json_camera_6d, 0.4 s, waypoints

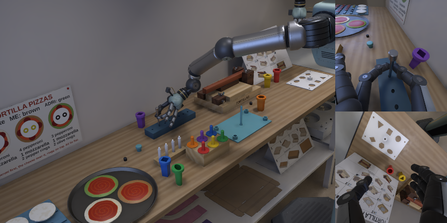R 752 -463 2083, 8 88 47, -14 48 -87, 90, tips 0 -54 145, 23 53 146, 0 53 146, -23 53 147. L -44 21 1792, -74 66 -7, -43 -40 81, 3, tips 0 11 144, 23 -99 132, 0 -9 146, -23 -97 134. Base. Camera 949, -8 -88 -47
{"right": {"position": [0.752, -0.463, 2.083], "rotation": [0.986, -0.001, -0.164, -0.144, 0.479, -0.866], "gripper": 0.090, "thumb": [0.000, -0.054, 0.145], "index": [0.023, 0.053, 0.146], "middle": [0.000, 0.053, 0.146], "ring": [-0.023, 0.053, 0.147]}, "left": {"position": [-0.044, 0.021, 1.792], "rotation": [-0.512, -0.632, -0.581, -0.428, -0.399, 0.811], "gripper": 0.003, "thumb": [0.000, 0.011, 0.144], "index": [0.023, -0.099, 0.132], "middle": [0.000, -0.009, 0.146], "ring": [-0.023, -0.097, 0.134]}, "base": [0.000, 0.000, 0.000]}

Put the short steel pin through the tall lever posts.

{"right": {"position": [0.752, -0.463, 2.083], "rotation": [0.986, -0.002, -0.165, -0.144, 0.479, -0.866], "gripper": 0.090, "thumb": [0.000, -0.054, 0.145], "index": [0.023, 0.053, 0.146], "middle": [0.000, 0.054, 0.146], "ring": [-0.023, 0.052, 0.147]}, "left": {"position": [-0.045, 0.011, 1.787], "rotation": [-0.512, -0.632, -0.582, -0.428, -0.400, 0.811], "gripper": 0.000, "thumb": [0.000, 0.003, 0.140], "index": [0.023, -0.089, 0.139], "middle": [0.000, 0.004, 0.140], "ring": [-0.023, -0.090, 0.139]}, "base": [0.000, 0.000, 0.000]}
